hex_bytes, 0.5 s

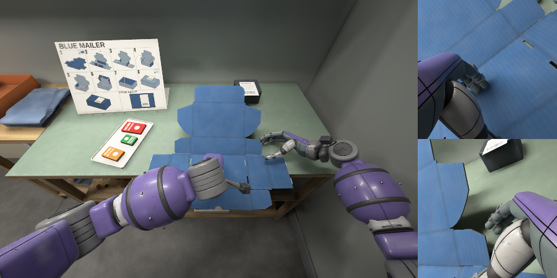R 211 479 361, -87 50 -4, 4 14 99, 75, tips 15 2 125, 21 92 125, 4 92 125, -12 92 121. L 23 500 251, 0 100 -1, -10 -1 -99, 83, tips 15 3 124, 21 -96 125, 4 -96 125, -12 -96 122. Base. Head 0 50. Camera 518, 0 77 64, 100 0 0

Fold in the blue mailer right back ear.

8C25D58E98008008003868008008008008008008008008008008008008008008008008008001EC800800800800800800800800800800800800800800800800800
